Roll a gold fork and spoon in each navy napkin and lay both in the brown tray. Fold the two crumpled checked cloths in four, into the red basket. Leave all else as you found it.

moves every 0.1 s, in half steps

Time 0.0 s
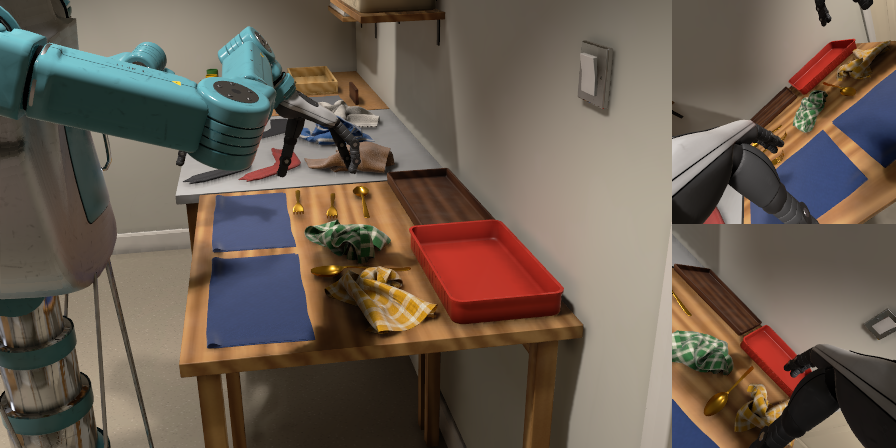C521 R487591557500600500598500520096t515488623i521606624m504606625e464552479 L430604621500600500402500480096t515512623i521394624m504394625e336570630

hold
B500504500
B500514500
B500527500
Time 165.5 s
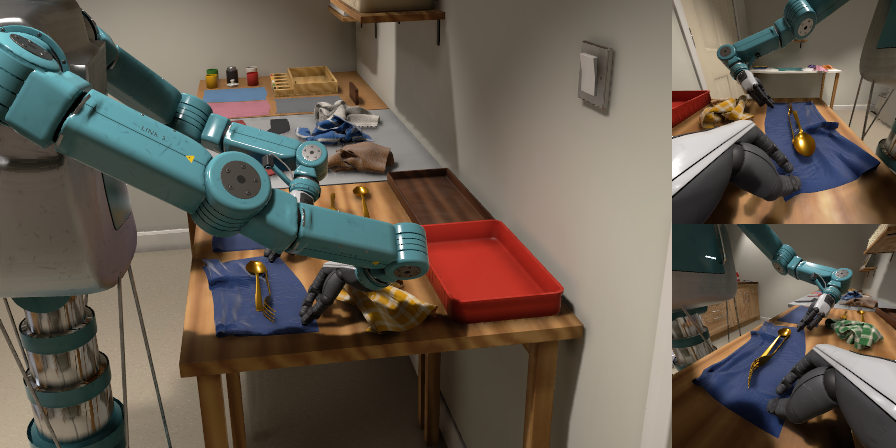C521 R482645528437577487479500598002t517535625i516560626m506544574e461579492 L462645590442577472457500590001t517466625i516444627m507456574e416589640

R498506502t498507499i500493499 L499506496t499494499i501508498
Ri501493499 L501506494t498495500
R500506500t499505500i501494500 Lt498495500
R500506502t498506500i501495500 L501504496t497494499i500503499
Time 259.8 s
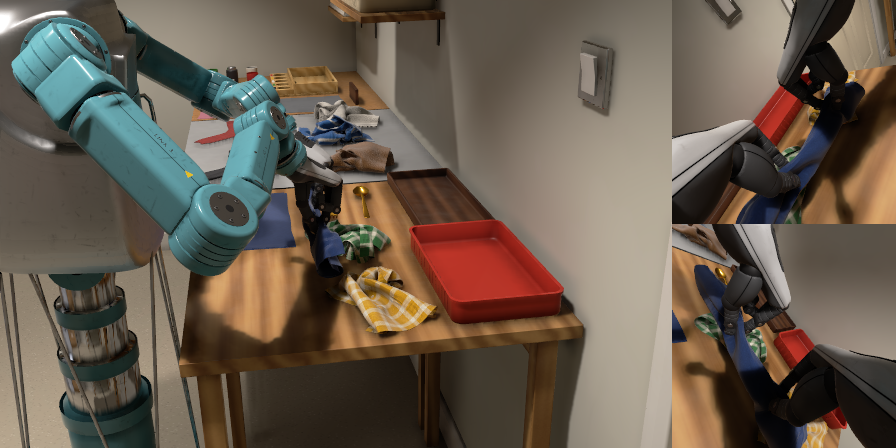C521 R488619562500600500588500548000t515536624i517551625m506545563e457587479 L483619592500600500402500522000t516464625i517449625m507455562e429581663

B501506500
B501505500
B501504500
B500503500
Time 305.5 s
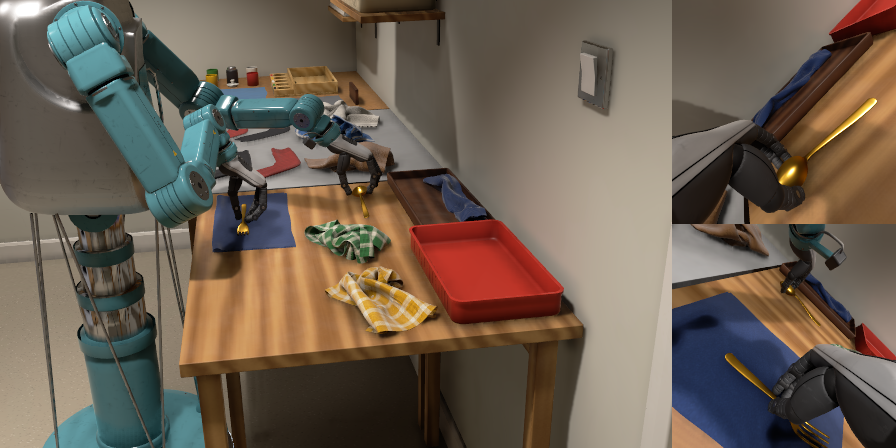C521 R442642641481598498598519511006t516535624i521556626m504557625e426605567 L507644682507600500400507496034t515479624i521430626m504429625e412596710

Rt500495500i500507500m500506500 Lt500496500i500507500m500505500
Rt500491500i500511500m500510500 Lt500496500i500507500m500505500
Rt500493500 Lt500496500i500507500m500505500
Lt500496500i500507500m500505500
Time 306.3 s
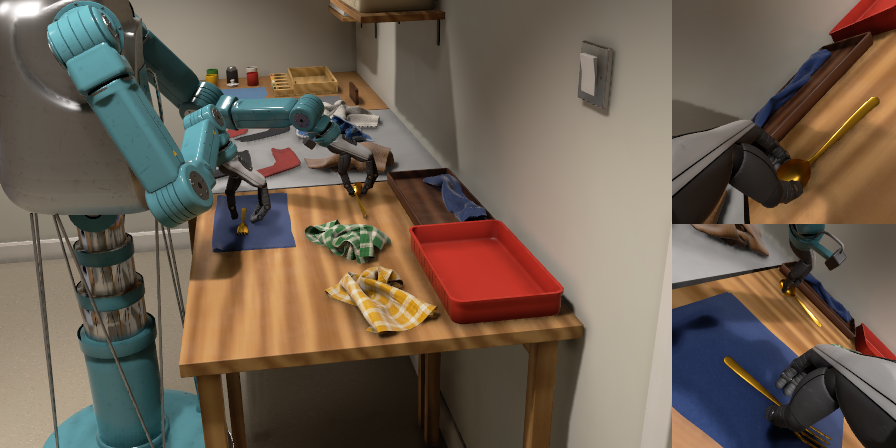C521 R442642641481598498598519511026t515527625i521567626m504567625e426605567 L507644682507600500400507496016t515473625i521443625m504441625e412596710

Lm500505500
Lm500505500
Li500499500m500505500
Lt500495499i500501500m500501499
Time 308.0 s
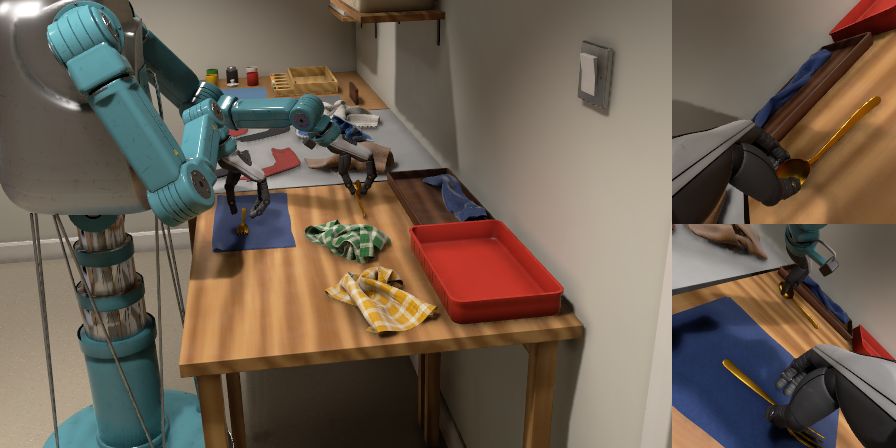C521 R442639641481598498598519511026t515527625i521567626m504567625e427605568 L507644682507600500400507496008t515468624i521443625m504446625e412596710

R500478500
R500478498
R507476487500492500500
R511476476500484500500
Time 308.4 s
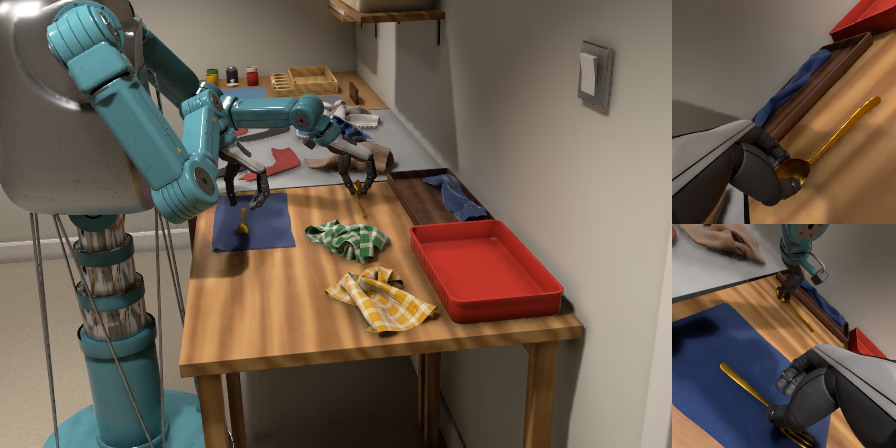C521 R443634640481598498597519513026t515527625i521567626m504567625e429604567 L507644682507600500400507496008t515468624i521443625m504446625e412596710

R515476468500482500500
R513478468500482500500
R513478468500482500500
R513478466500482500500
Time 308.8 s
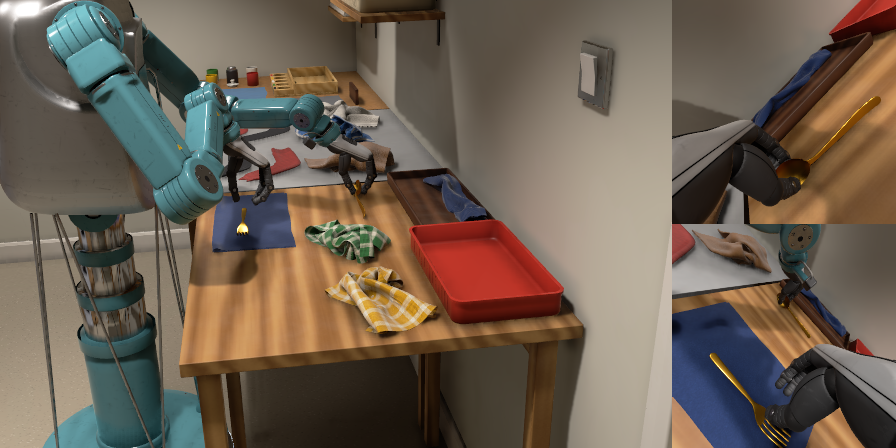C521 R446629633482598495595519526026t515527625i521567626m504567625e432600559 L507644682507600500400507496008t515468624i521443625m504446625e412596710

R515484458500478500500
R513490450500474500500e511468429
R512492445500472500500
R512494445500472500500
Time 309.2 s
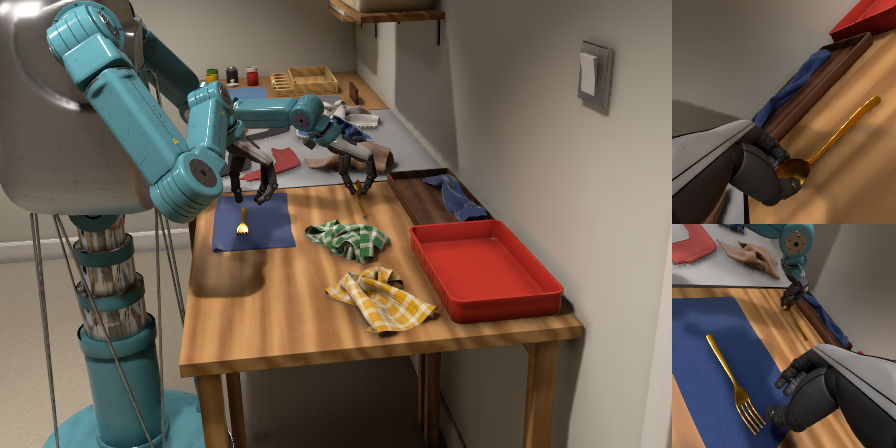C521 R449626622483598492588518543026t515527625i521567626m504567625e434594545 L507644682507600500400507496008t515468624i521443625m504446625e412596710

R512494445500472502500
R512494443500472502500
R512492443500472500500
R512492443500474500500
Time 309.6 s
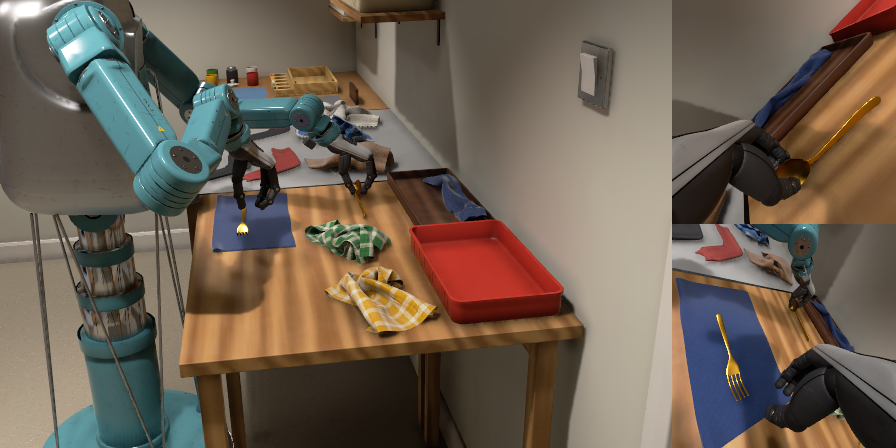C521 R451625610485598488577519561026t515527625i521567626m504567625e432584528 L507644682507600500400507496008t515468624i521443625m504446625e412596710

R512494445500474500500
R511494449500474500500
R507496467500484500500
hold
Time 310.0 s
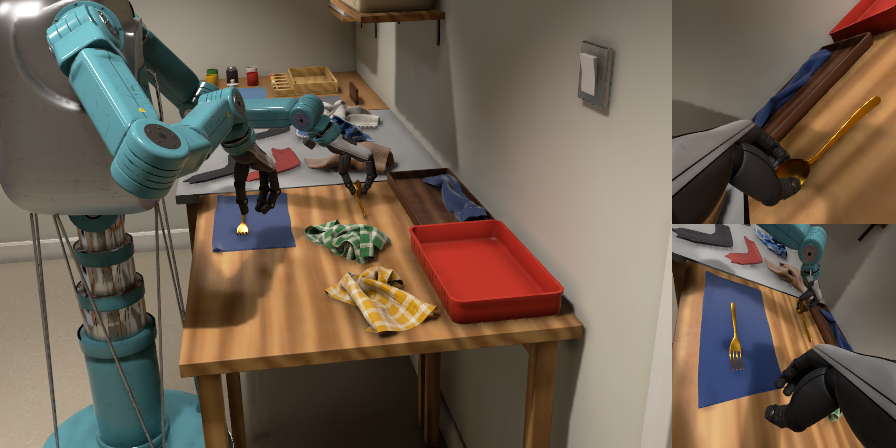C521 R453623600487598486566519573026t515527625i521567626m504567625e428573517 L507644682507600500400507496008t515468624i521443625m504446625e412596710

hold
hold
Lt500496499i500502499m500502500
Lt501493498i499504498m500503499
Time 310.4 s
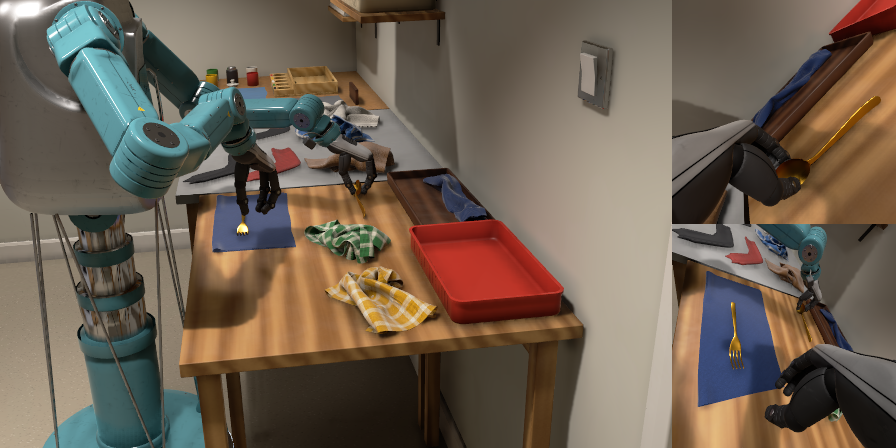C521 R453623600488598486566519573026t515527625i521567626m504567625e428573517 L507644682507600500400507496008t515468624i521444625m504446625e412596710

hold
Lt501492498i500505499m500504499
Li500505499
Lt500492498i500506498m500503499
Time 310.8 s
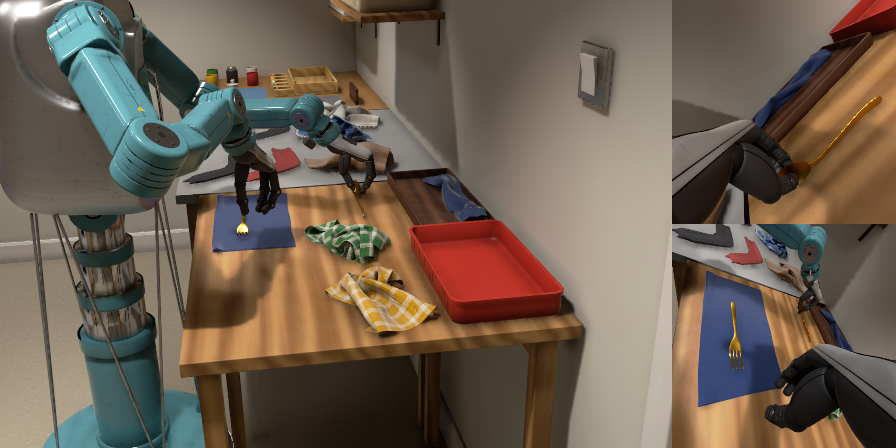C521 R453623600488598486566519573026t515527625i521567626m504567625e428573517 L507644682507600500400507496000t516462622i521447624m504449624e412596710

Lt500491497i499507497m501504498
hold
Lt501488496i500508497m501505498
Li500508497
hold
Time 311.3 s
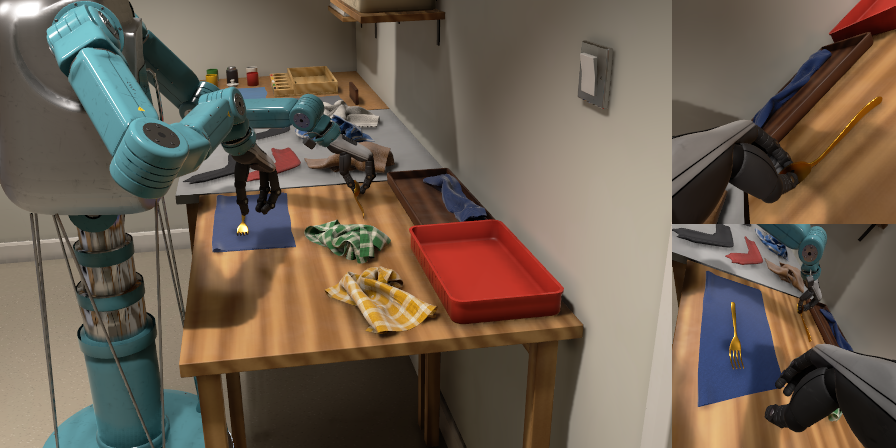C521 R453623600488598486566519573026t515527625i521567626m504567625e428573517 L507643682507600500400507496000t516462623i521448624m505449624e412596710

Lt501487495i499509496m500506497
L500500500t501486495i499510496
L500494500m500507497
L500488500t501485495
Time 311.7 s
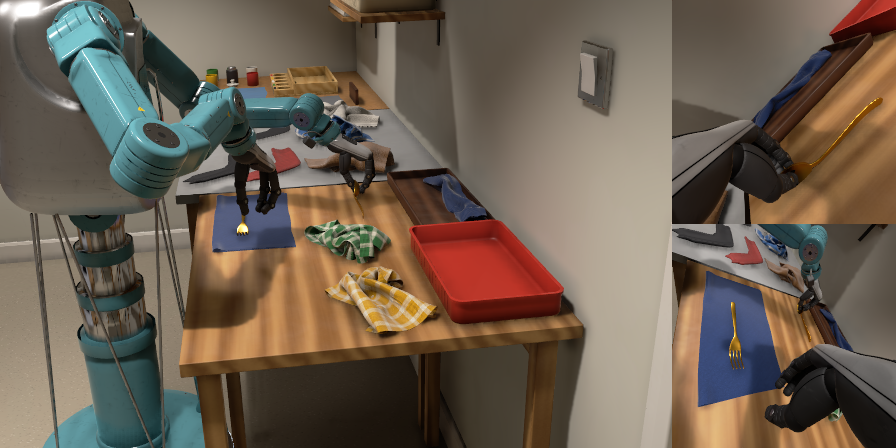C521 R453623600487598486566519573026t515527625i521567626m504567625e428573517 L507643682507600500400507496000t516462623i521448624m505450625e412596710

L500484500t501484494i499510496
L500484500t501483494i499511496m500507497
L498484500t501483493i499512495
L498486500t501482493
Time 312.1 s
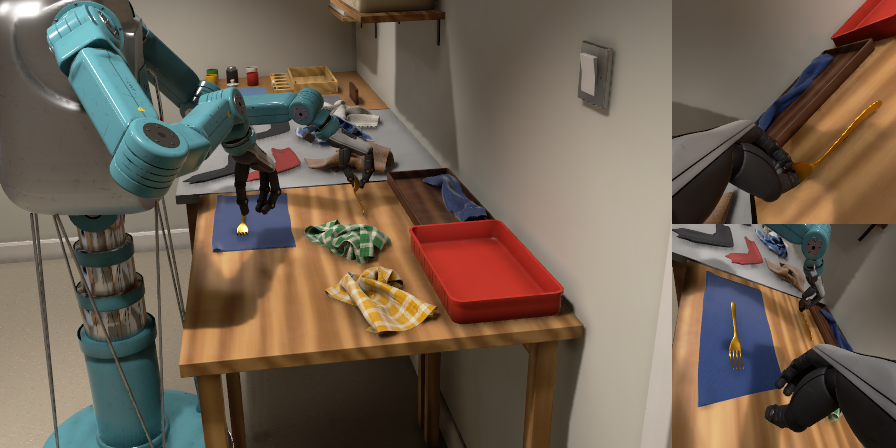C521 R453623600487598486566519573026t515527625i521567626m504567625e428573517 L507639682507600500400507496000t516462623i521449625m505450625e412596710

L496486499
L496484499
L496486499
L498486500
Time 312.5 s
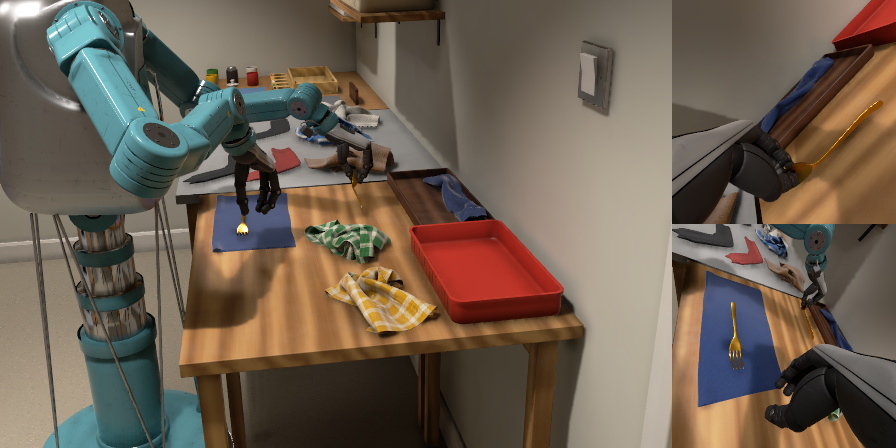C521 R453623600487598486566519573026t515527625i521567626m504567625e428573517 L506636682507600500400507496000t516462623i521449625m504450625e412596711

Lt502481492i498512494m500508495
L500496500
hold
Li500513494m501506497
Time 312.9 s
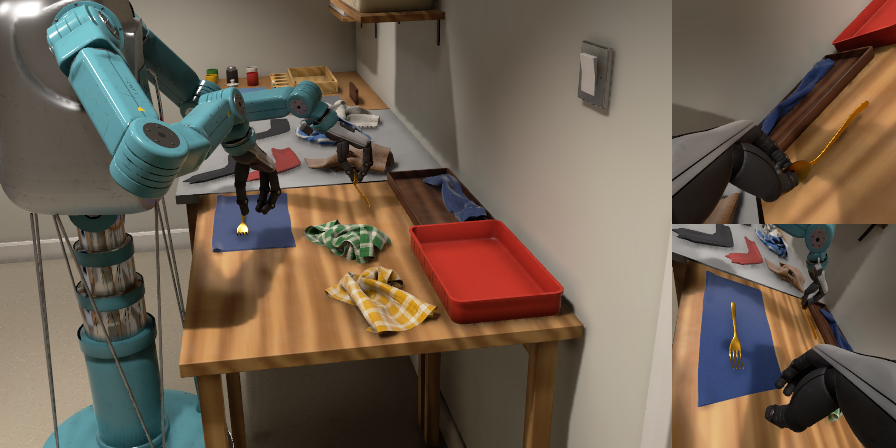C521 R453623600487598486566519573026t515527625i521567626m504567625e428573517 L506636682507600500400507496000t516462623i519448624m503451624e412595711

L496500499
L484496497e490504510
L470494496500498500500e481508514
L462492494e475512513
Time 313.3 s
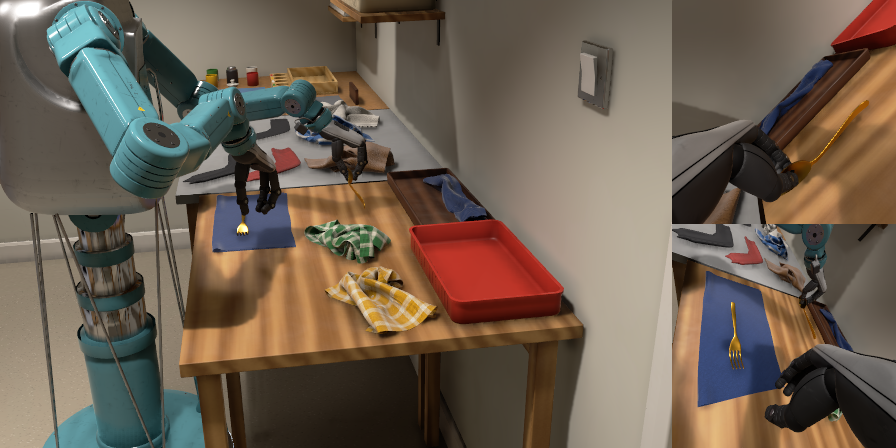C521 R453623600488598486566519573026t515527625i521567626m504567625e428573517 L502635681507600500400507495000t516462623i519448624m504451624e410596713

L460494494502498500500e473514511
L462492494t501482493e476512509
L462492494500498500500e476512509
L462494494e476512509
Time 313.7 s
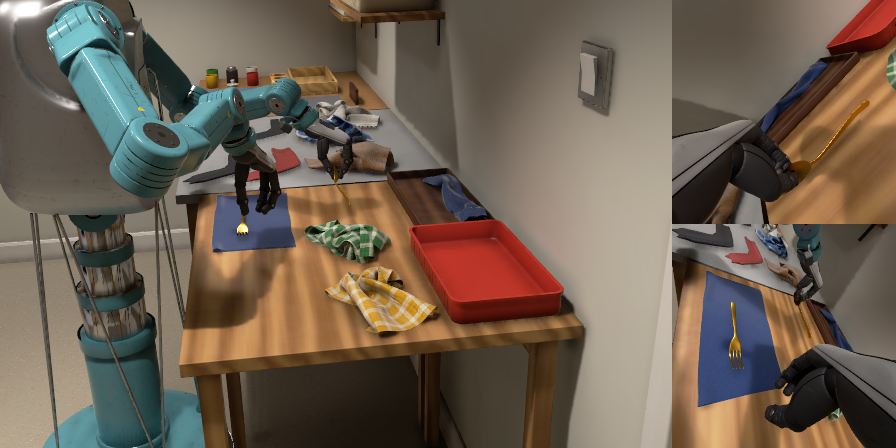C521 R453623600487598486566519573026t515527625i521567626m504567625e428573517 L493633680508600501400508494000t516462623i519448624m504451624e404599715

L460496494500498502500e476510507
L461498492500498502500
L463498492
L463500492500498500500
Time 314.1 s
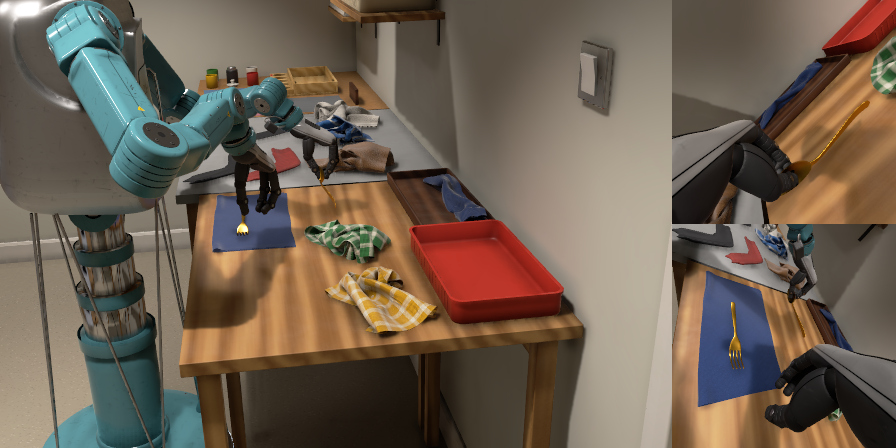C521 R453623600487598486566519573026t515527625i521567626m504567625e428573517 L485632679507600501401507492000t516462623i519448624m504451624e399602717

L463500492
L463500492t500482492i501514494
L461500492500498502500
L461500492
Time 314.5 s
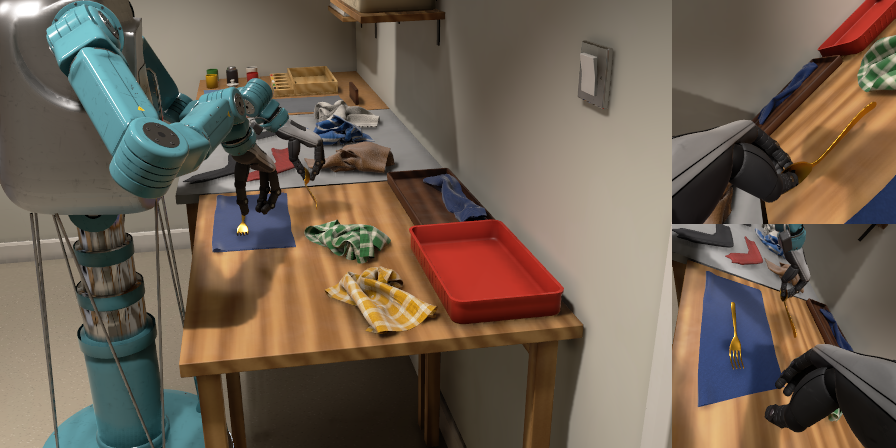C521 R453623600487598486566519573026t515527625i521567626m504567625e428573517 L476632677507600500401507491000t516462623i521449624m504451624e393604717

L463500492
L461502492i499512495
L461500492502498500500
L462500494
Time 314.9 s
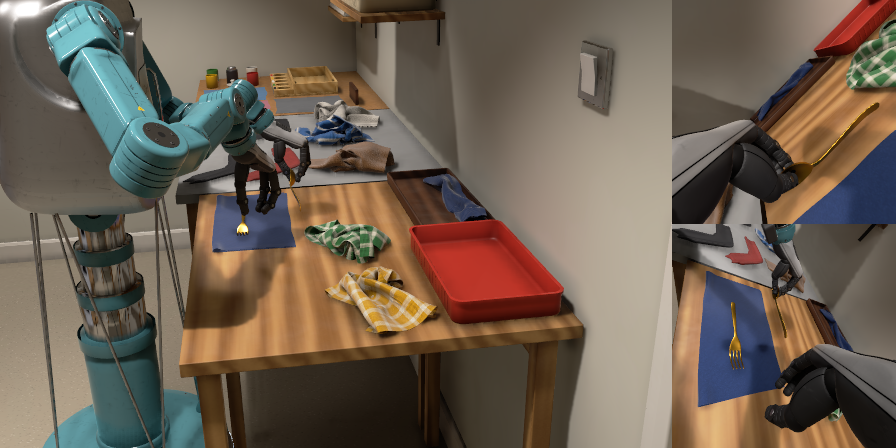C521 R453623600487598486566519573026t515527625i521567626m504567625e428573517 L469632675507600501401507490000t516462623i521449625m504451624e387606718

L462500494500498502500
L463500492e480504506
L461500492500498502500e480502506
L461500492
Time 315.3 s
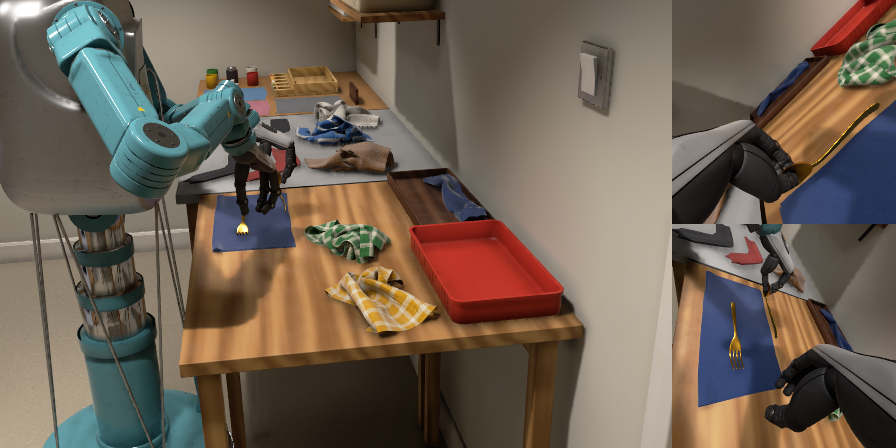C521 R453623600487598486566519573026t515527625i521567626m504567625e428573517 L460632674506600501401506489000t516462623i521449625m504451625e382607719

L463500492
L463500492500498500500
L463502492
L463508492500498502500
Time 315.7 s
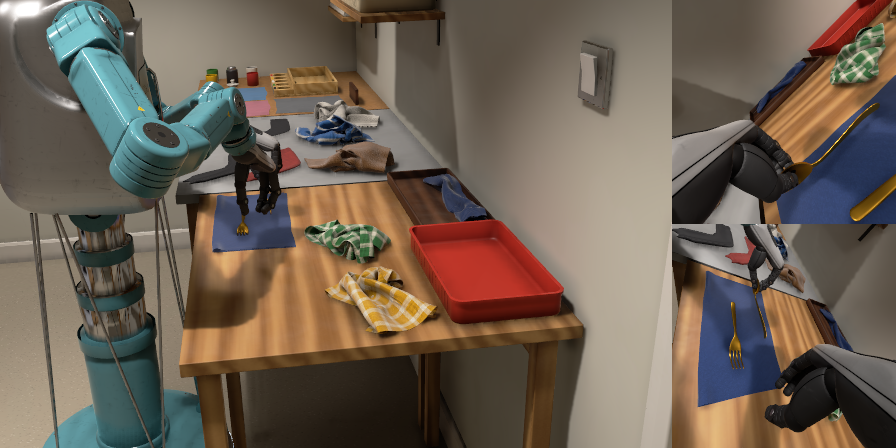C521 R453623600487598486566519573026t515527625i521567626m504567625e428573517 L452633672506600501401506488000t516462623i521449625m504451625e376607719

L467514493
L467520493499500504500
L471520494
L482512496
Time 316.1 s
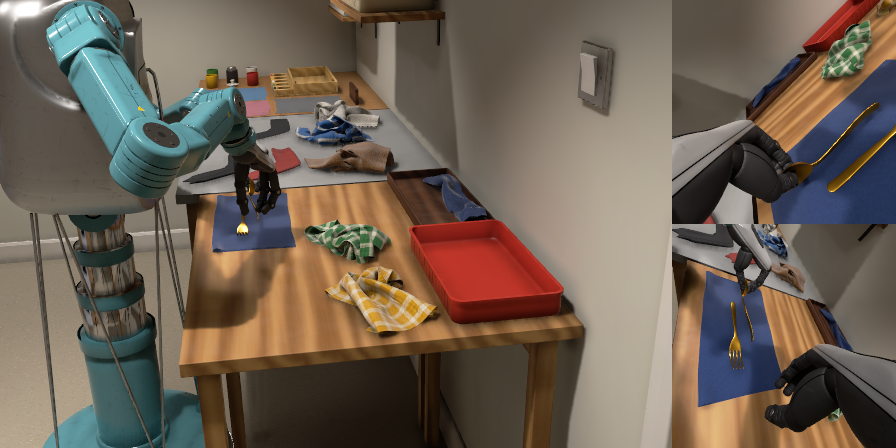C521 R453623600487598486566519573026t515527625i521567626m504567625e428573517 L445636671504600500401504488000t516462623i521449625m504451624e370608719

L494504499500498500500
hold
L500500498
hold
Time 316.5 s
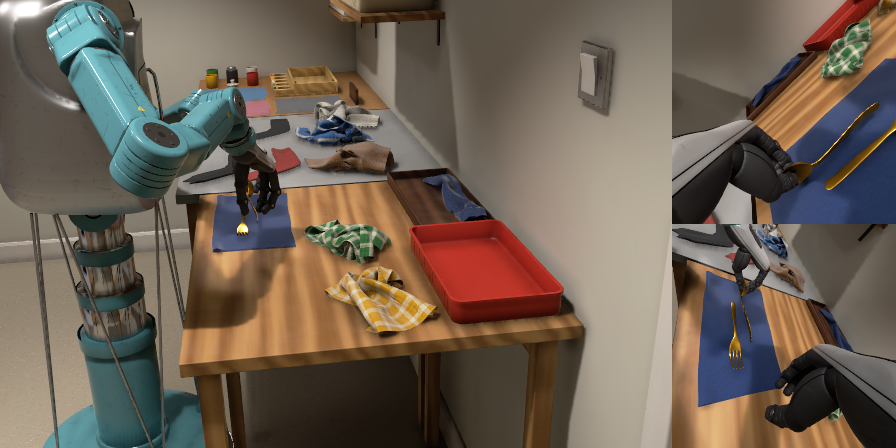C521 R453623600487598486566519573026t515527625i521567626m504567625e428573517 L445637670504600501401504487000t516462623i521449625m504451624e369608719

L500502500t500482493i499513494
L500506500
L500510500
L500510500
